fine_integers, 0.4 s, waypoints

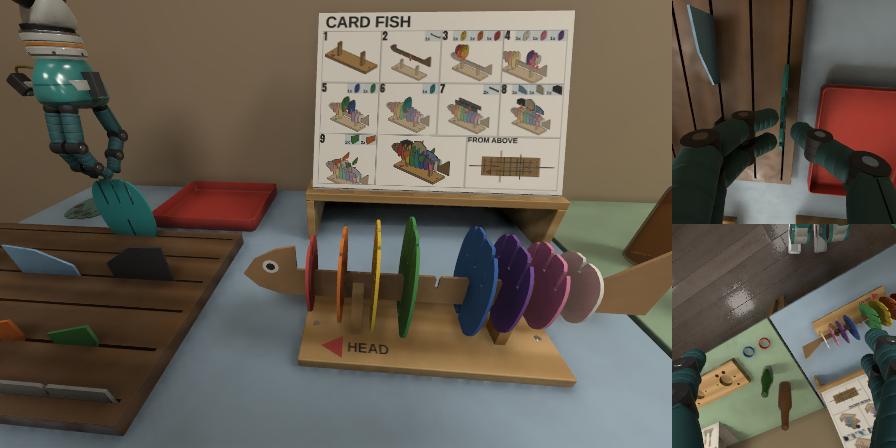R 316 -196 485, 0 0 -100, 0 100 0, 126, tips 0 -75 146, 12 74 147, -12 74 147. L 347 582 131, -5 -3 -100, 89 45 -6, 10, tips 0 14 145, 12 -13 146, -12 -13 147. Base. Head 32 32. Camera 184 47 284, 72 44 -53, 52 -85 0
31615,-19591,48483,17,31370,-19,12610,0,-7489,14558,1151,7363,14674,-1152,7363,14674,34678,58184,13094,-16256,-26514,777,996,0,1414,14539,1152,-1261,14649,-1151,-1323,14690,0,0,0,5523,5596

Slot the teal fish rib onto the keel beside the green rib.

31650,-19594,48449,17,31373,-21,12610,0,-7487,14560,1151,7360,14675,-1152,7360,14675,34510,57847,10858,-16261,-26514,774,1012,0,1398,14540,1151,-1274,14645,-1152,-1335,14686,-14,18,1,5502,5584
